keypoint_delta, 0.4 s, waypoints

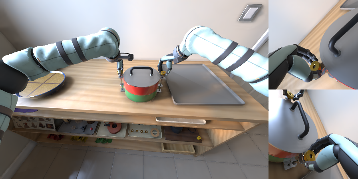R 151 274 416, 0 100 0, -53 0 85, 21, tips 10 23 104, 20 57 105, 5 56 105. L -80 276 427, 0 100 -1, 1 -1 -100, 21, tips 13 -24 104, 20 -57 105, 5 -59 105. Base. Head 4 29. Camera 414, -1 69 72, 100 2 0

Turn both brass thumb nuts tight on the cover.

R499500500469500509529500488t505518495i498491498m499492497 L500500499479499525520499477t501486496i499505499m500508497 B500500500 E500501
